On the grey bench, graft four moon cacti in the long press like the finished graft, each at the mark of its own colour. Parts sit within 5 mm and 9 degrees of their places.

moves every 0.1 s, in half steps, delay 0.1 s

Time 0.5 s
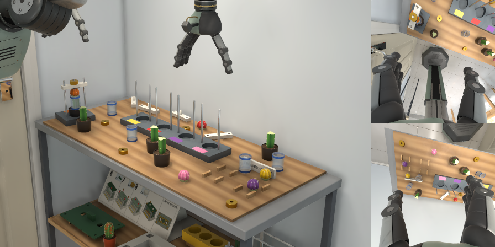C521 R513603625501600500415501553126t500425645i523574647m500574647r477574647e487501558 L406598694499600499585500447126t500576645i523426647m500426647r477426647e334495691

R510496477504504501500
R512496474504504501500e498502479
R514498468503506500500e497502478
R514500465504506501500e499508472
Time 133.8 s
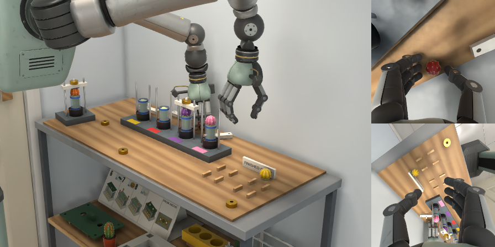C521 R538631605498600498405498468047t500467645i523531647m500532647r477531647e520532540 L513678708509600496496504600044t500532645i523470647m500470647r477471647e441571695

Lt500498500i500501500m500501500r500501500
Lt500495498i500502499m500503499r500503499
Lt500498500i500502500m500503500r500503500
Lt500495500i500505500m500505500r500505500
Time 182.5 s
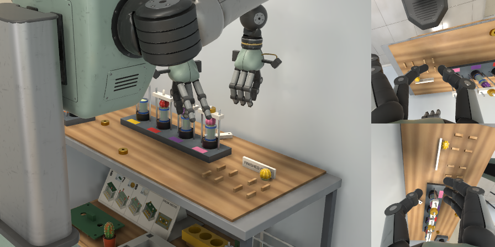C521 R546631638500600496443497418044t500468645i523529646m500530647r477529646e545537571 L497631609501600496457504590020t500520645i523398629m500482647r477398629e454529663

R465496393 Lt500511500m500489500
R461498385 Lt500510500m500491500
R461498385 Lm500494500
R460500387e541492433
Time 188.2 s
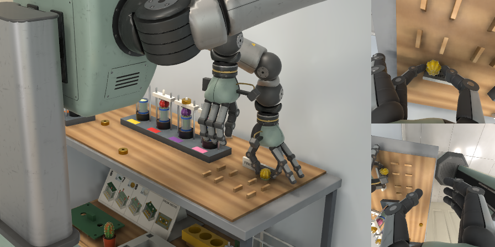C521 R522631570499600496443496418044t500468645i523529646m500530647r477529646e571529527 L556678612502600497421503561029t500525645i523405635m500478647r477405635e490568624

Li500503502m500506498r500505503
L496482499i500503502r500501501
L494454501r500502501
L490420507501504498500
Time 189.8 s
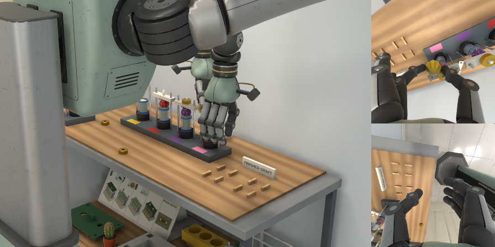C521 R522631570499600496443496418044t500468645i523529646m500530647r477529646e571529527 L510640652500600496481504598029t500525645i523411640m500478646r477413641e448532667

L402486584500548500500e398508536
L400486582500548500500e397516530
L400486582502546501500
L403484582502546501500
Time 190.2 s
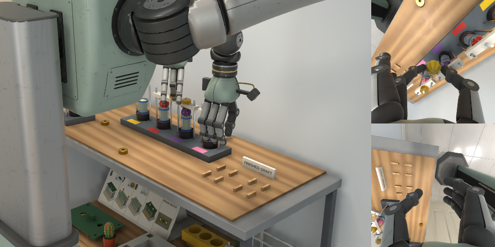C521 R522631570499600496443496418044t500468645i523529646m500530647r477529646e571529527 L488637670500600495516505599029t500525645i523411640m500478646r477413641e425532675

L404484580502546501500
L404484580502542501500
L405486583502540501500e428516499
L413492589500538500500e444518498
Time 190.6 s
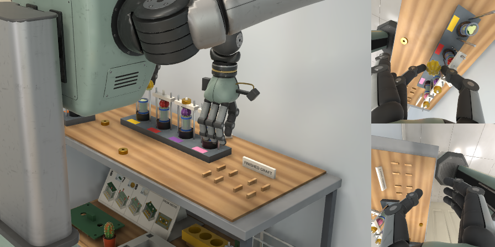C521 R522631570499600496443496418044t500468645i523529646m500530647r477529646e571529527 L467634689498600496547504588029t500525645i523411640m500478646r477413641e404532676

L424498598500536500500e470506497
L462512599502532501500e524508505
L520534593502528501500e576528515
L548556569502522501500e594544515
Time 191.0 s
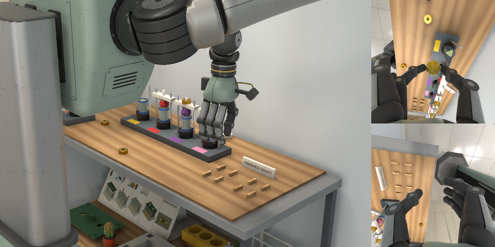C521 R521631570499600496443497418044t500468645i523529646m500530647r477529646e571529527 L455636711498600496568505573029t500525645i523411640m500478646r477413641e397535676

L544570538502512501500e574554511
L525562516
L506540502503502500500
L499518494
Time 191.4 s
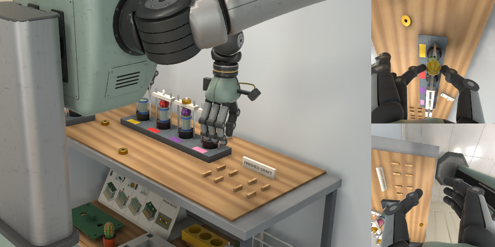C521 R522631570499600496443496418044t500468645i523529646m500530647r477529646e571529527 L462650719496600496573505568029t500525645i523411640m500478646r477413641e412544678

L499506494
hold
L502498497
hold
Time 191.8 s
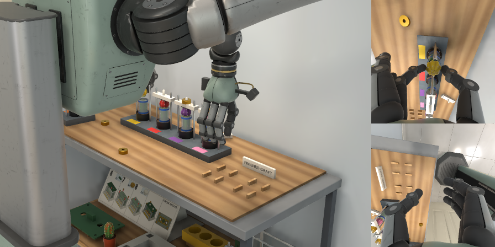C521 R521631570499600496443497418044t500468645i523529646m500530647r477529646e571529527 L462652719497600497574504567029t500525645i523411640m500478646r477413641e413546678

hold
hold
L502496494
hold
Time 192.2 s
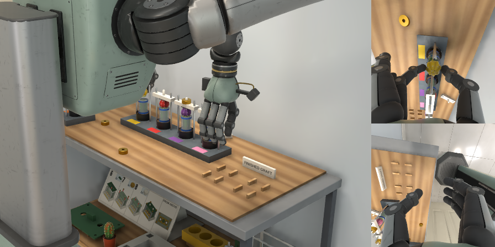C521 R522631570499600496443496418044t500468645i523529646m500530647r477529646e571529527 L462652719497600497574504567029t500525645i523411640m500478646r477413641e413546678

hold
hold
L500504497
L498510496
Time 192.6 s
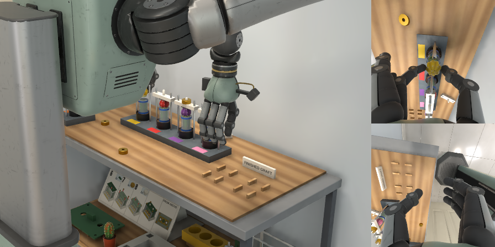C521 R522631570499600496443496418044t500468645i523529646m500530647r477529646e571529527 L463652719497600497574504567029t500525645i523411640m500478646r477413641e413546678

L498514496e507522500
L500512497e503526502
L500508497e506512502
Le506504502
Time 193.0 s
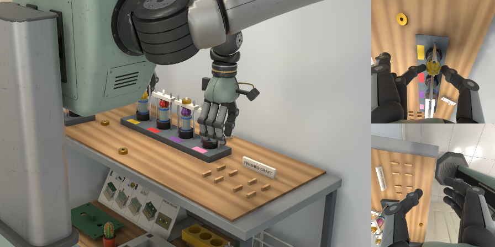C521 R522631570499600496443496418044t500468645i523529646m500530647r477529646e571529527 L463655719497600497574504567029t500525645i523411640m500478646r477413641e413549679

hold
hold
hold
Lt500503502i500503501m500498501r500502501
Lt500521506i500507504m500483505r500506503
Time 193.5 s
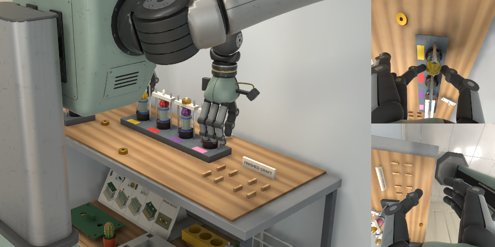C521 R522631570499600496443496418044t500468645i523529646m500530647r477529646e571529527 L463655719497600497574504567029t500525645i523412640m500478646r477413641e413549679

Lt500538504i500511505m500467505r500510505
Lt500545498i500511505m500455499r500510504
Lt500534495m500469497r500508503
Li500504502m500479495
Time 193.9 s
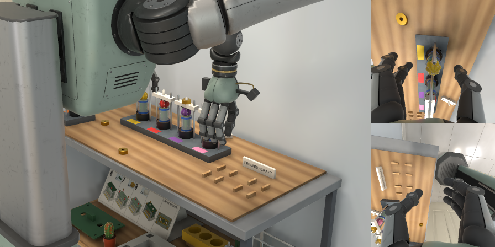C521 R522631570499600496443496418044t500468645i523529646m500530647r477529646e571529527 L463655719497600497574504567104t500562649i523423645m500440651r477424646e413549679

Lt500506498m500490497
Lt500504498
L500492497t500501499i500502500m500500499r500502500
L498470496t500498499i500506500m500505500r500506500
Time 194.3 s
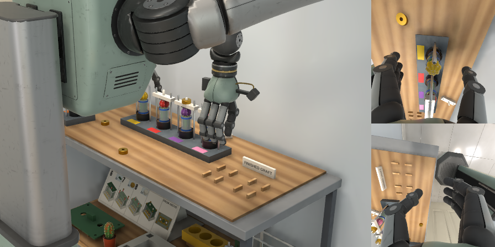C521 R522631570499600496443496418044t500468645i523529646m500530647r477529646e571529527 L463655719497600497574504567126t500573646i523426647m500427647r477426646e413549679

L499442494t500494499i500509500m500508500r500508500
L497410490t500491500i500510500m500510500r500510500
L495396476t500490500i500510500m500510500r500510500
L489424439t500491500i500510500m500510500r500511500
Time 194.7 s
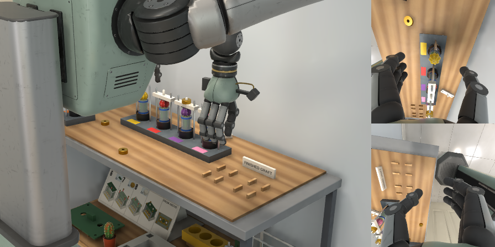C521 R522631570499600496443496418044t500468645i523529646m500530647r477529646e571529527 L462641718497600497574504567111t500566645i523437647m500437647r477437647e410544678

L480466400t500493500i500510500m500510500r500511500
L475498384t500494500i500511500m500510500r500511500e440500493
L475512381t500494500i500511500m500510500r500511500e443506492
L474520378497500500500t500493499i500511499m500510499r500511500e458512493
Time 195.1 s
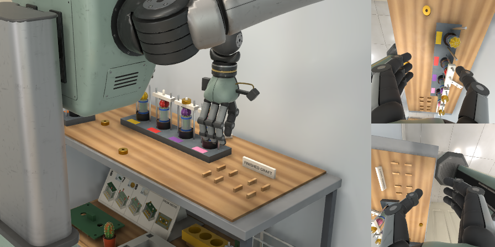C521 R521631570499600496443496418044t500468645i523529646m500530647r477529646e571529527 L458635697497600498574504567090t500558646i523449647m500449647r477450647e396540677

L477518378t500492499i500511499m500511499r500512500e466514495
L477518378t500491499i500511500m500511500r500512500e474510495
L476522382t500491500i500511500m500511500r500510500
L478544396t500490500i500505500m500505500r500505500
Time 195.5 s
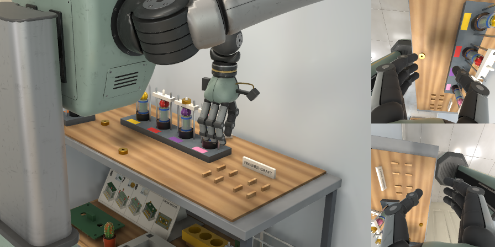C521 R522631570499600496443496418044t500468645i523529646m500530647r477529646e571529527 L453639671497600497574504567069t500549645i523463646m500462647r477464647e387543675

L484570415498500499500t500490500i500504500m500505500r500503500
L492596451t500490500
L498608483t500499500i500501500m500501500
L500598497t500497500i500504500m500503500r500503500e530538507
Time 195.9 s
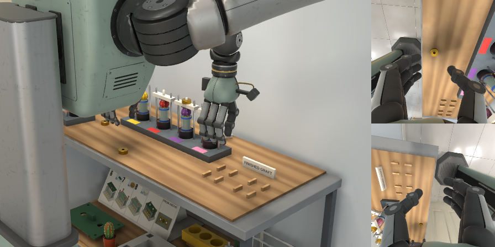C521 R522631570499600496443496418044t500468645i523529646m500530647r477529646e571529527 L450656657497600497574504567053t500539645i523468646m500468647r477468647e389549676

L500576500i500501500m500501500r500501500e525534504
L498548499t500495500e512528501
L498528496t500499500e500524500
L500510497t500496500i500502500m500502500r500502500
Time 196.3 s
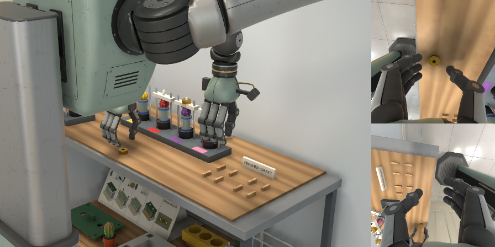C521 R522631570499600496443496418044t500468645i523529646m500530647r477529646e571529527 L450671657497600497574504567050t500536645i523469647m500469647r477469647e394557677

Lt500498500i500499500m500499500r500499500
Li500501500m500501500r500500499
Lt500498500i500499500m500499500r500499500
hold
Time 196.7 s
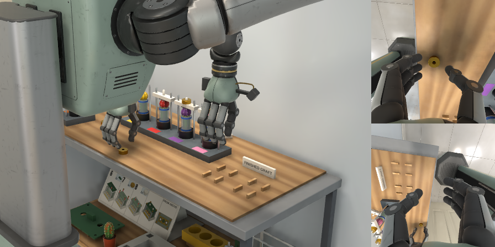C521 R522631570499600496443496418044t500468645i523529646m500530647r477529646e571529527 L450672657497600497574504567047t500535645i523469647m500469647r477469646e394558677

hold
L501512498m500501500
L501528498t500496499i500502500m500502500r500502500
L501532498t500498500i500501500m500501500
L500530500t500497500i500501500m500501500
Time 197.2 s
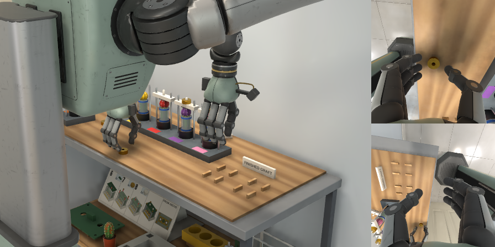C521 R522631570499600496443496418044t500468645i523529646m500530647r477529646e571529527 L450675657497600497574504567046t500533645i523469647m500469647r477469647e395560677

L500518497t500499500i500501500
hold
hold
Lt500497500i500503500m500503500r500504500
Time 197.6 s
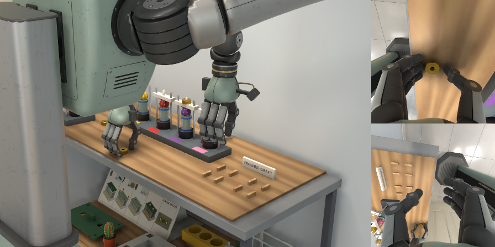C521 R522631570499600496443496418044t500468645i523529646m500530647r477529646e571529527 L451679657498600497574504568043t500531645i523470647m500470647r477470647e396562677

Lt500493500i500506500m500507500r500507500
Lt500489500i500509500m500510500r500510500
Lt500488500i500510500m500510500r500505500
Lt500492500i500505500m500500499r500506500
